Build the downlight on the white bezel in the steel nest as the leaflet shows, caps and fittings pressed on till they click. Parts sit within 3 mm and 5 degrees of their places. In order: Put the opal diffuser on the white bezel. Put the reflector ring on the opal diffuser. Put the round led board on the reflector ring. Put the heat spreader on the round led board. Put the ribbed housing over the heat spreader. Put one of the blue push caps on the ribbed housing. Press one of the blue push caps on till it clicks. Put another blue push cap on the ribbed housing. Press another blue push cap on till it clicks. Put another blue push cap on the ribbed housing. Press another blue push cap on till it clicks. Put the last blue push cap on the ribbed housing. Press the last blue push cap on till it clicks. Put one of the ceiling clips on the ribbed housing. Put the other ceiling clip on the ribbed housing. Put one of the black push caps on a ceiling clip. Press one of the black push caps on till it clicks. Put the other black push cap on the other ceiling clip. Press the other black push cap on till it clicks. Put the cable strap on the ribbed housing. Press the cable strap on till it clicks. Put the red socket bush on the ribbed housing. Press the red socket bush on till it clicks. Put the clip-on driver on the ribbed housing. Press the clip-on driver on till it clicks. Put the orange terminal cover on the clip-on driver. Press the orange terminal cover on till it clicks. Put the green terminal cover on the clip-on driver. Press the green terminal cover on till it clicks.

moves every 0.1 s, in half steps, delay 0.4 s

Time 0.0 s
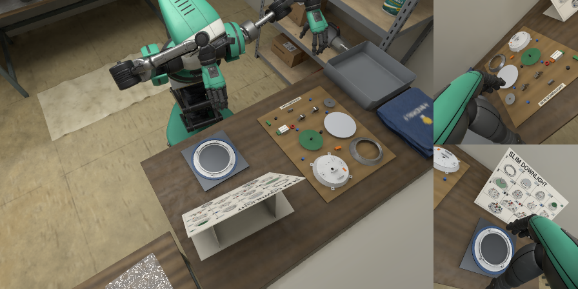C560 R494695421500600501538500407096t515488623i521606624m504606625r487607622l472604602e404676432 L593691489500600501462500592096t515512623i521394624m504394625r487393622l472396602e573702570

hold
R499490502 L499490502
R498472506498500499500e509496492 L498472506498500499500e511492491
R497452508e511486491 L496456507e518480489
R498442506e509470499 L496444505e516464491
R497450503e508468503 L497448501e512458489
R499462496e506472502 L501458496e509462492
R503480491502500501500e502478501 L503476491e511476491
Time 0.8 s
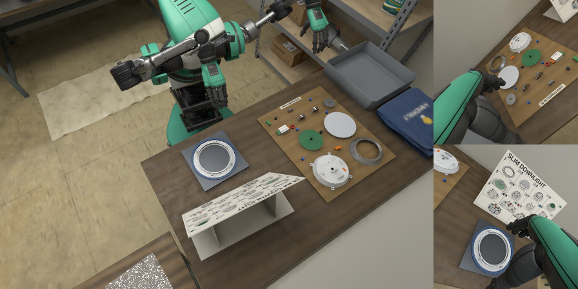C560 R494689421501600500538499407096t515488623i521606624m504606625r487607622l472604602e406674431 L593686490500600499462501592096t515512623i521394624m504394625r487393622l472396602e574700569

R504498493e503494497 L503494491502500501500e511496487
hold
hold
R501496498
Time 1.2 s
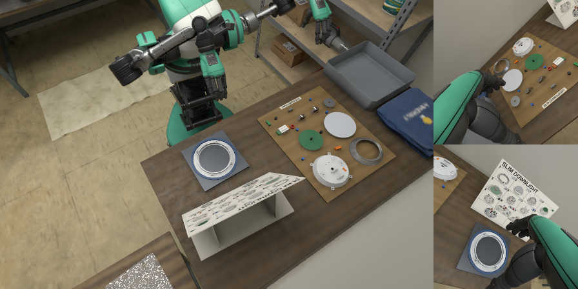C560 R493680421500600500538500407096t515488623i521606624m504606625r487607622l472604602e407668432 L592677490500600500462500592096t515512623i521394624m504394625r487393622l472396602e577692567

hold
B500501500
B502507500
B507518499
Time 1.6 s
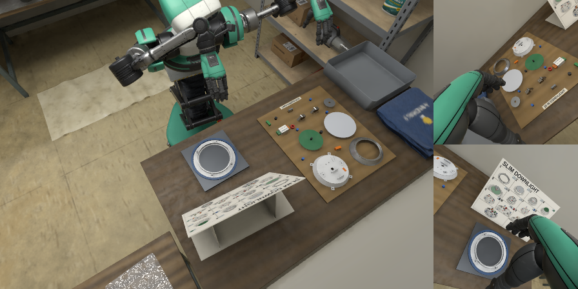C560 R494681421500600501538500407096t515488623i521606624m504606625r487607622l472604602e407669432 L593678489500600501462499592096t515512623i521394624m504394625r487393622l472396602e577693566

B511530498
B515541498
B519550498
R503498503 B522557497
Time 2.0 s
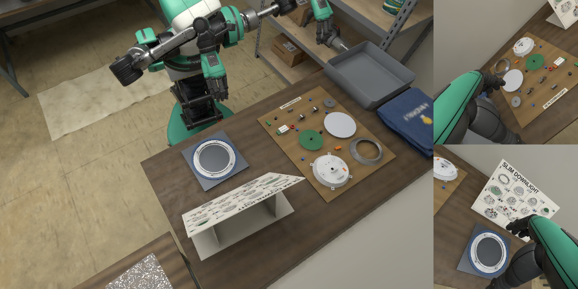C560 R496681421501600500538500407096t515488623i521606624m504606625r487607622l472604602e411669432 L594677489501600500462500592096t515512623i521394624m504394625r487393622l472396602e581692566

B523561497
B523563497
B524563497
B523560497
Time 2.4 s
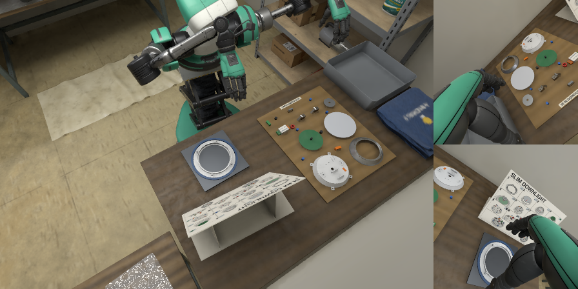C560 R517681421500600500537500407096t515488623i521606624m504606625r487607622l472604602e431669433 L616677489500600500462500593096t515512623i521394624m504394625r487393622l472396602e602692566

B520554497
B517546498
B513536498
B509524499
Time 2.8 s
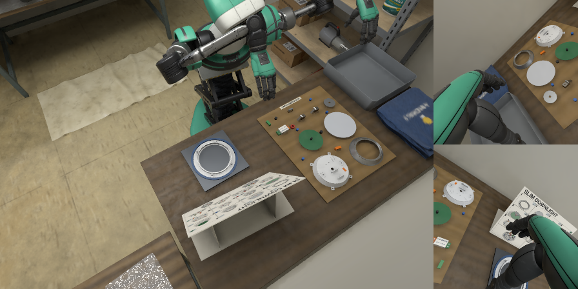C560 R544681421500600500536500407096t515488623i521606624m504606625r487607622l472604602e457669433 L644678488500600500463500593096t515512623i521394624m504394625r487393622l472396602e629692565

B504512499
hold
hold
hold
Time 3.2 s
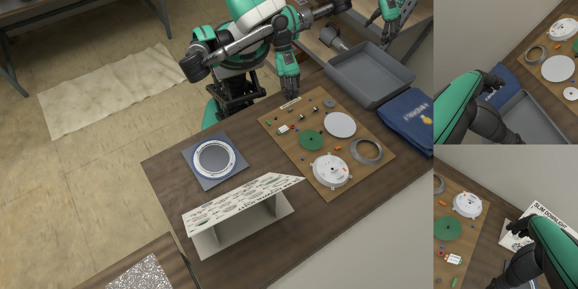C560 R560681421500600500536500407096t515488623i521606624m504606625r487607622l472604602e473669434 L660678487499600500464499593096t515512623i521394624m504394625r487393622l472396602e646692564

hold
hold
hold
hold
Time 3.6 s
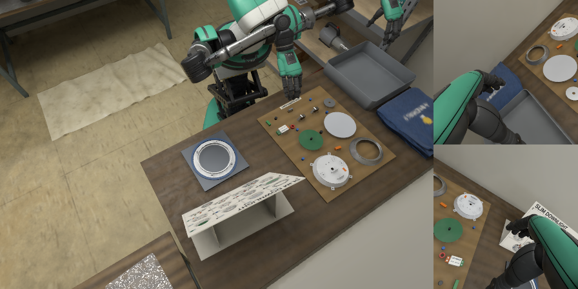C560 R559681421500600500536500407096t515488623i521606624m504606625r487607622l472604602e474669434 L660677487500600500464500593096t515512623i521394624m504394625r487393622l472396602e647692564

hold
Li499500500m500504500
Li498500500m500524497r500516501l500505502
Li496500500m501551480r500543492l502529507
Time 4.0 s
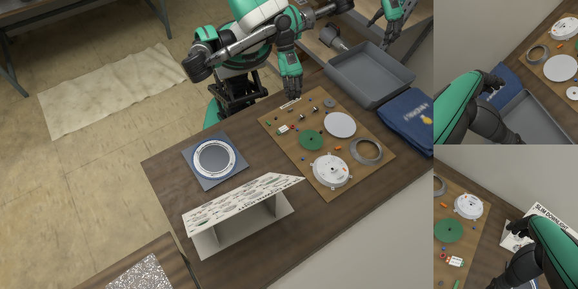C560 R560681421500600500536500407096t515488623i521606624m504606625r487607622l472604602e474669434 L660678487500600500464500593096t515512623i521394624m504394625r487393622l472396602e647692564

Li495500500m502555456r502563465l506558492
Lm502535456r503549448l507559464
Lm501513473r502523457l505534455
Lr501504479l501508465
